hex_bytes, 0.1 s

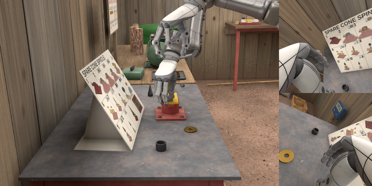R 95 376 1158, 1 100 1, -53 1 -85, 38, tips 14 22 134, 26 76 135, 7 76 135, -11 43 71. L 97 167 985, 0 100 1, 95 -1 31, 54, tips 13 -16 134, 25 -86 136, 7 -86 135, -11 -44 72. Base. Camera 474, -1 29 96, 100 3 0

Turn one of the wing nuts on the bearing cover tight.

795772802800800800AC280881A7FB8008008008008008008008008007FA7FD8018008008007B6800800800800800800800800800800800800800800800
